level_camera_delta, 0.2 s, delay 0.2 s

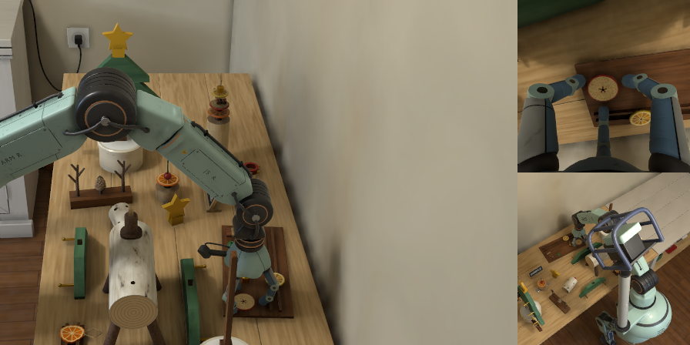R 62 1122 1159, 1 100 0, 57 0 82, 62, tips 0 -39 147, 34 20 147, -34 19 146. Base. Camera 1147, 5 57 82, 100 -8 0

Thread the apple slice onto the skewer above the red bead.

R499502500500500500491t500505500i496497500m504498500 B500500500
